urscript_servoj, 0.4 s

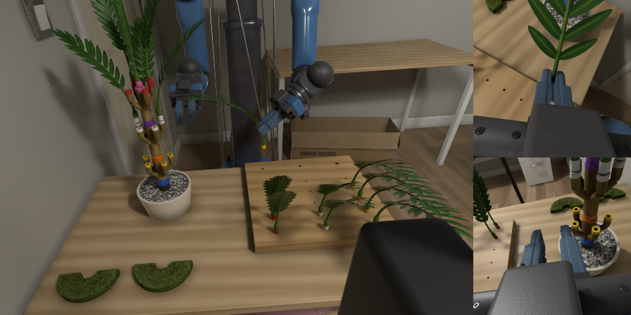R joints 3 -13 133 -2 -50 2, 536 -248 930, 94 -8 -34, -9 -100 0, 22. L joints -10 14 103 48 -83 -52, 556 -37 887, 27 -80 -54, -95 -32 0, 4. Torso joints 578. Base. Camera 1266 -165 1264, -84 6 -55, 11 99 -6
servoj([0.0599, -0.2271, 2.3216, -0.0301, -0.8746, 0.0300]) # right
rq_move(194) # right
servoj([-0.1783, 0.2425, 1.7935, 0.8346, -1.4535, -0.9094]) # left
rq_move(244) # left
set_torso([0.578])
set_base([0.000, 0.000, 0.0000])

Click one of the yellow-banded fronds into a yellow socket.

servoj([0.3012, -0.2554, 2.2926, 0.6011, -0.9575, -0.5660]) # right
servoj([-0.2774, 0.3965, 1.6137, 0.9302, -1.5846, -1.0443]) # left
rq_move(254) # left
